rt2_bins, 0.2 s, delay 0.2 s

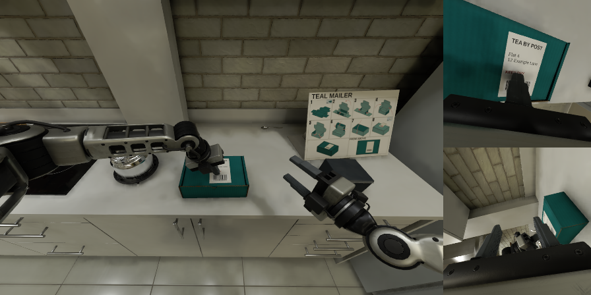R 387 -192 1013, 87 48 -5, -5 -2 -100, 60. L 466 19 910, 22 -33 -92, 1 -94 34, 0. Base. Head 0 41. Camera 123 0 1325, 75 0 -66, 0 -100 0

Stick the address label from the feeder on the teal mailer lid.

0 128 128 128 128 128 128 115 115 127 127 128 128 128 255 128 128 128 128 128
